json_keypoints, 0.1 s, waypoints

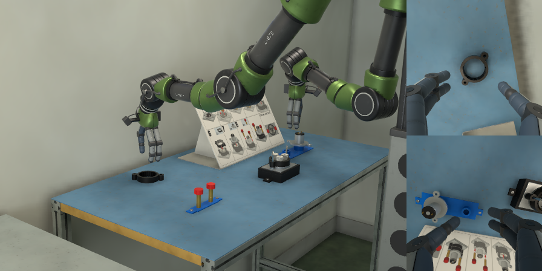R 479 -383 139, -1 0 -100, -32 95 0, 46, tips 0 -32 145, 12 31 146, -12 31 146. L 718 111 90, 0 0 -100, 93 -37 0, 79, tips 0 49 146, 12 -48 147, -12 -47 147. Base. Camera -541 1368 646, 61 -74 -27, -77 -64 1
{"right": {"points": [480.3, -383.5, 258.9, 489.8, -414.5, 138.8, 468.9, -352.3, 139.0], "thumb": [0.0, -32.0, 145.0], "index": [11.5, 30.6, 146.3], "middle": [-11.5, 30.8, 146.4]}, "left": {"points": [718.2, 111.0, 209.9, 764.0, 92.8, 89.8, 672.1, 129.6, 90.0], "thumb": [0.0, 48.7, 145.9], "index": [11.5, -47.6, 146.9], "middle": [-11.5, -47.4, 146.9]}, "base": [0.0, 0.0, 0.000]}

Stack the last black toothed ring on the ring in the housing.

{"right": {"points": [498.0, -430.0, 259.7, 499.0, -463.7, 140.0, 496.6, -398.0, 139.5], "thumb": [0.0, -32.1, 145.0], "index": [11.5, 30.7, 146.3], "middle": [-11.5, 30.5, 146.3]}, "left": {"points": [717.5, 111.4, 209.5, 764.1, 92.9, 89.7, 671.7, 130.2, 89.4], "thumb": [0.0, 49.0, 145.9], "index": [11.5, -47.9, 146.9], "middle": [-11.5, -47.7, 146.9]}, "base": [-0.1, 0.2, 0.000]}
